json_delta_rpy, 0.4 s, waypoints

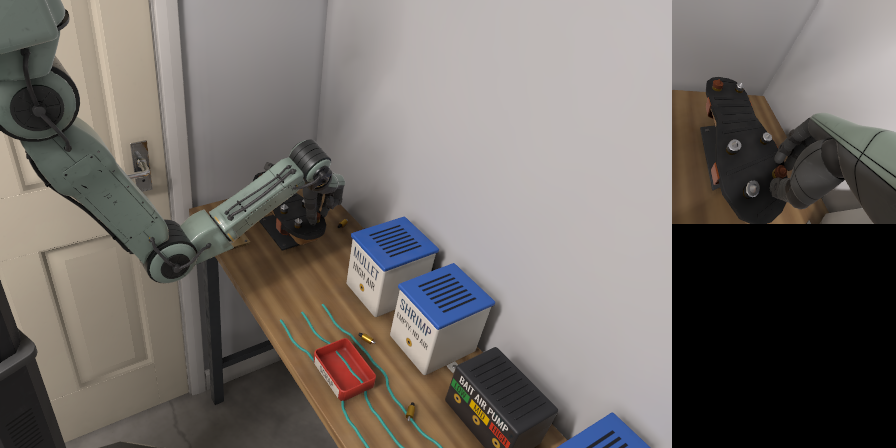R 657 -109 122, 0 1 -100, 97 25 0, 23, tips 19 35 149, 31 77 150, 9 77 150, -14 49 79. Base. Camera -297 -788 1014, 66 43 -62, 60 -79 9

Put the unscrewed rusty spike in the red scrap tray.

{"arm": {"position": {"x": 0.5, "y": 1.1, "z": -0.9}, "rotation": {"roll": -0.5, "pitch": 0.0, "yaw": -32.5}, "grip": 0.19, "thumb": {"thumb_x": -0.1, "thumb_y": -0.4, "thumb_z": 0.0}, "index": {"index_x": 0.0, "index_y": -0.1, "index_z": 0.0}, "middle": {"middle_x": 0.0, "middle_y": -0.5, "middle_z": -0.1}, "ring": {"ring_x": -0.1, "ring_y": 0.0, "ring_z": 0.2}}, "base": {"forward": -0.1, "left": 0.0, "turn_left": 0.0}}
